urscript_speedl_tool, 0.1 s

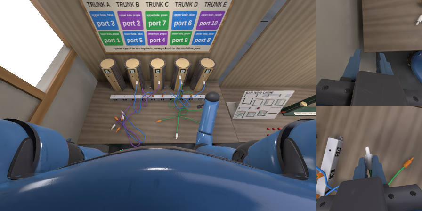R 413 733 390, 41 88 23, 46 2 -89, 15. L -548 640 113, -22 84 50, 91 35 -20, 36. Base. Head 0 62. Camera 1738, 0 88 47, 100 0 0

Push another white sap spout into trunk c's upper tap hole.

speedl(in_tool([-0.020, -0.083, -0.156, 0.68, -0.22, -0.67]), a=5) # right
rq_move(255) # right
speedl(in_tool([0.000, 0.000, 0.000, 0.00, 0.00, 0.00]), a=5) # left
rq_move(157) # left
set_base([0.000, 0.000, 0.00])
set_head([0.00, 0.00])
